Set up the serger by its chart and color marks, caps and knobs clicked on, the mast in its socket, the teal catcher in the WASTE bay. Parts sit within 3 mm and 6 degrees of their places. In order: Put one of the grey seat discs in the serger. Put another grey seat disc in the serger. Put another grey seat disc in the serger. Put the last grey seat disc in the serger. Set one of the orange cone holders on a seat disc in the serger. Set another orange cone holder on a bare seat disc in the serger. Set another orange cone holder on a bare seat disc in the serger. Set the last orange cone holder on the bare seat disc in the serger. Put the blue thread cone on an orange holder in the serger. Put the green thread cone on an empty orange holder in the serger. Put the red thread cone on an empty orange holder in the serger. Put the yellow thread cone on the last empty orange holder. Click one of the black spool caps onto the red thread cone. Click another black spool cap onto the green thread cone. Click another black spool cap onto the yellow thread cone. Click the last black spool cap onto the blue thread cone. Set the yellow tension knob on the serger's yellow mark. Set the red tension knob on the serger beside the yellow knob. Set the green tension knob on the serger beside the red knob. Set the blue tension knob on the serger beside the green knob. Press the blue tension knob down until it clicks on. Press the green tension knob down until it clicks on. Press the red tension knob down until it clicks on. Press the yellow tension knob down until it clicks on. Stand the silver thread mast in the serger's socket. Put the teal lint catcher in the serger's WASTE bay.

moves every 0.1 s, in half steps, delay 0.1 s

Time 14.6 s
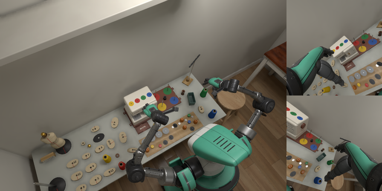C562 R599772403500600500456500590096t515488623i521606624m504606625r487607622l472604602e680774378 L506772362500600499543499410096t515512623i521394624m504394625r487393622l472396602e479773281

hold
R501494499 L501494499
R502484496e493498510 L502484496e497498511
R503472494501500501500e490490512 L503470494501500501500e495490515
R502460496e491476508 L502460496e498478513
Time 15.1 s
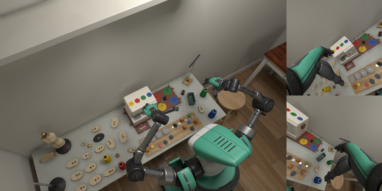C562 R599770402500600500456500590096t515488623i521606624m504606625r487607622l472604602e679774378 L506769361500600499543500410096t515512623i521394624m504394625r487393622l472396602e479773282

R502454496e489468505 L502452496e503470511
R502448496501500499500e486466505 L502448496500500500500e504466513
R501450499e489462503 L500450500e505464511
R500456500e494460497 L499456501e506462503
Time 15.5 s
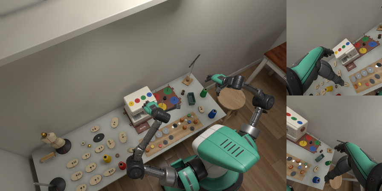C562 R600760401499600501455499590096t515488623i521606624m504606625r487607622l472604602e676768380 L507760360499600500543500410096t515512623i521394624m504394625r487393622l472396602e479766285

R499460501e496462496 L500460500e506464500
R500460500e494466497 L501458499e507466502
R500464500e497468497 L501464501e506468500
R499464501e497468497 L499464501e506468500
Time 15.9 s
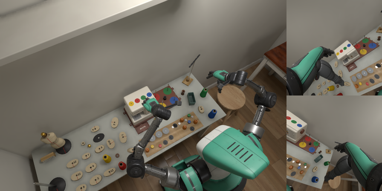C562 R600750401500600501456499590096t515488623i521606624m504606625r487607622l472604602e675759379 L507749360500600500543500410096t515512623i521394624m504394625r487393622l472396602e481758286

R500462500e496466496 L500464500e506468500
R500468500e497470497 L500468500e504470499
R500464500e496468498 L500462500e506468503
R500458500e496464496 L499458501e506464503
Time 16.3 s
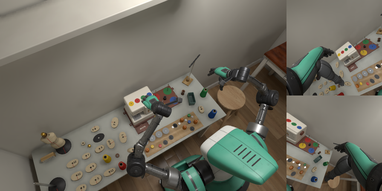C562 R600743402500600501455499590096t515488623i521606624m504606625r487607622l472604602e674753378 L506743361499600500543500410096t515512623i521394624m504394625r487393622l472396602e482751286

R500458500e494462497 L499458501e507464502
R500460503e494464497 L499460501e506464503
R500460503e493466498 L500460503e507464504
R499458501499500499500e489466500 L500458503e508466509
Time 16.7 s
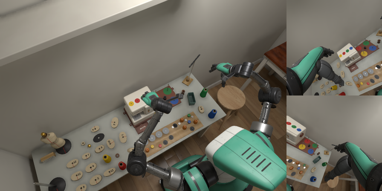C562 R600733402500600501456499590096t515488623i521606624m504606625r487607622l472604602e673745378 L506732361499600500543500410096t515512623i521394624m504394625r487393622l472396602e483743287

R497462503e487468501 L500462503e507470510
R498470504e493474501 L497470503e504474507
R499480501e494486503 L499480501e503486506
R499492501e491500505 L499492501499500499500e503500509
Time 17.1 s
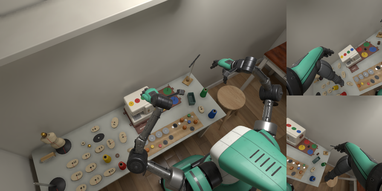C562 R599726403500600500455500590096t515488623i521606624m504606625r487607622l472604602e671738378 L506725362500600500543500410096t515512623i521394624m504394625r487393622l472396602e485737289

Re491508505 Le504506513
L500500503
R500498500
hold
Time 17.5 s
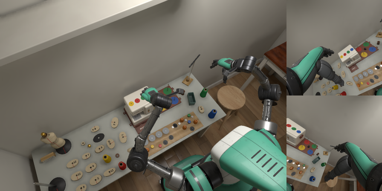C562 R599726403500600500455500590096t515488623i521606624m504606625r487607622l472604602e669738378 L506725362500600499543499410096t515512623i521394624m504394625r487393622l472396602e485737290

hold
Ri499500500m500496500
Ri497500500m500476497r500484501l500495502
Ri496500500m501450480r500456492l502471507
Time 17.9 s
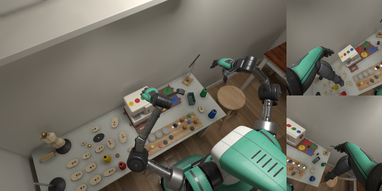C562 R599725403500600500455500590096t515488623i521606624m504605625r487607622l472604602e669738378 L506725362500600499543499410096t515512623i521394624m504394625r487393622l472396602e485737290

Ri495500500m502446456r502438465l506442491
Rm502467457r503454448l507442463
Rm501488475l505469455
Rr501497481l501494468
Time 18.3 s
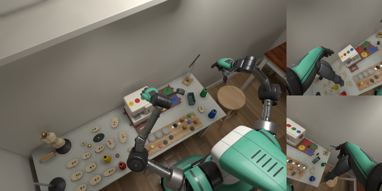C562 R599725403500600500455500590073t515488623i516605624m506546585r489542588l478545593e669738378 L506725362500600499543499410096t515512623i521394624m504394625r487393622l472396602e485737290

Rm500499495
Rr500501496l500500495
hold
R503512500t500505502i500489502e511504497
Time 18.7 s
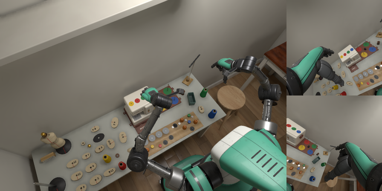C562 R599725403500600500455500590072t515488623i515605624m506544575r490540568l479539560e669738378 L506725362500600499543499410096t515512623i521394624m504394625r487393622l472396602e485737290

R507534499499500501500t500511502i500483502r500500499e537508490
R511564497497500503500t500511501i500485501e561514480
R514590495497498506500t500512500i500496500e570534478
R514606492495496510500t500509500i500497500e571554477
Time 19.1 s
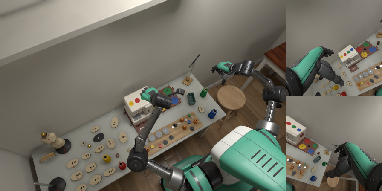C562 R601736403499600499455500590052t515499625i515589626m506544574r490540566l478539559e677740376 L506725362500600499543499410096t515512623i521394624m504394625r487393622l472396602e485737290

R510610490494496511500t500513501i501484500m500500499r500500499l500501499e566556471
R506608489494496511500t500501500i500499500m501500500r500500499l501500500
R502610487493496510500t500509499i500492499m500500499
R500608486493496513500t500497499i500507499m500500501r500500501l500500501
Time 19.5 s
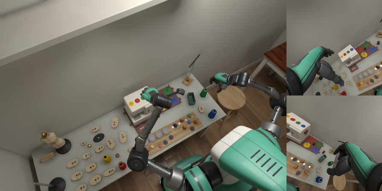C562 R602757401492600496453500588038t515509625i516580626m506544574r490540566l479539559e691751370 L506725362500600499543499410096t515512623i521394624m504394625r487393622l472396602e485738291

R499610484491496514500
R499610484491496514500i500506500
R499610484494496514500
R499610484494496514500
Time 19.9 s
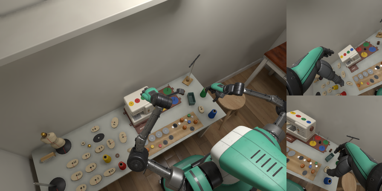C562 R601784397482598488450501587043t515507624i515587625m506544575r490540567l478539560e702758361 L506725362500600499543499410096t515512623i521394624m504394625r487393622l472396602e485737291

R499610484491496514500m500500499
R499612484491496514500
R500612486493496513500
R500610486494496511500
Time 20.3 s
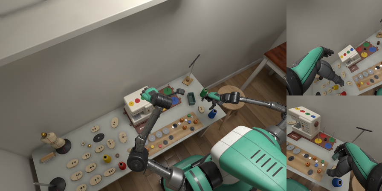C562 R601805394474595482448501585044t515506624i515587625m506544574r490540567l478539560e708761354 L506725362500600499543499410096t515512623i521394624m504394625r487393622l472396602e485737291

R500610486495496510500
R502610484495496510500
R502608484495498510500
R500594486
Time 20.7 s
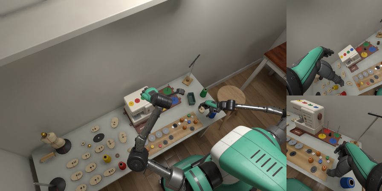C562 R601832390466591477445501583044t515506624i515587625m506544574r490540567l478539560e708764353 L506725362500600499543499410096t515512623i521394624m504394625r487393622l472396602e485737291

R499572490500500503500
R499546493
R500520497
hold
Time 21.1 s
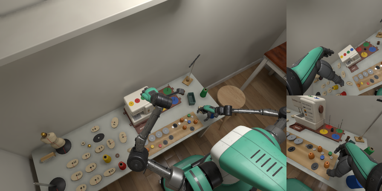C562 R600846388464590476445500583044t515506624i515587625m506544574r490540567l478539560e706770355 L506725362500600499543499410096t515512623i521394624m504394625r487393622l472396602e485737291

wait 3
R501498501
hold
hold
R500498500
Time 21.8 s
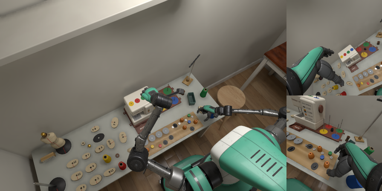C562 R600846388464590476445500583044t515506624i515587625m506544574r490540567l478539560e706770355 L506725362500600499543499410096t515512623i521394624m504394625r487393622l472396602e485737291

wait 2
B501501504
B502503515
B504506530
L496500498500500500500 B506509544
